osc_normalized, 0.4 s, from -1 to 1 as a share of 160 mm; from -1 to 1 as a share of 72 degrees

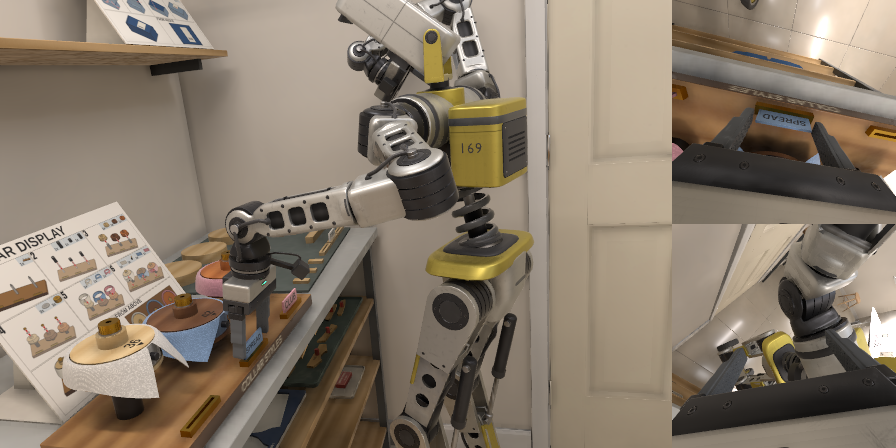R 175 -162 393, -72 -24 -64, -69 19 70, 110. L 146 537 60, 14 6 -99, -37 93 1, 82. Base. Camera -516 1067 467, 62 -74 -26, -78 -61 -11

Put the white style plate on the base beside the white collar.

[0.000, 0.000, 0.000, 0.000, 0.000, 0.000, -1.00, 0.041, -0.040, 0.204, 0.000, 0.000, 0.000, -0.49, 0.000, 0.000, 0.000]
